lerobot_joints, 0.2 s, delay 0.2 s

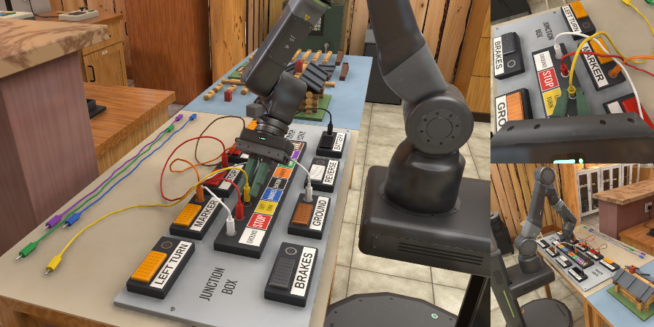R joints -2 35 113 68 42 -131, 403 123 64, 17 62 -76, 97 -26 0, 13. Torso joints 369. Base. Camera 181 868 532, 26 -85 -46, -95 -30 0
{"j1.pos": -1.6, "j2.pos": 35.4, "j3.pos": 112.7, "j4.pos": 68.4, "j5.pos": 41.7, "j6.pos": -131.0, "grip.pos": 12, "t1.pos": 369.2, "forward.pos": 0.0, "left.pos": 0.0, "turn_left.pos": 0.0}

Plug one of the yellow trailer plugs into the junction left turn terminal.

{"j1.pos": -1.3, "j2.pos": 37.7, "j3.pos": 112.5, "j4.pos": 70.2, "j5.pos": 41.0, "j6.pos": -133.8, "grip.pos": 0, "t1.pos": 369.0, "forward.pos": -0.1, "left.pos": 0.0, "turn_left.pos": 0.0}
